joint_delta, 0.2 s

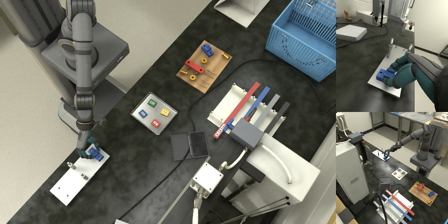R joints -26 21 -66 125 9 5 64, 426 -292 -1, 51 0 -86, -5 -100 -3, 21, tips 13 23 104, 18 55 105, 3 57 106. Torso joints 519. Base. Camera 844 -367 1222, -23 29 -93, 78 62 0

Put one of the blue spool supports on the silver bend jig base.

R499501499500500500501507t500497500i500504500m500504500 B500500500
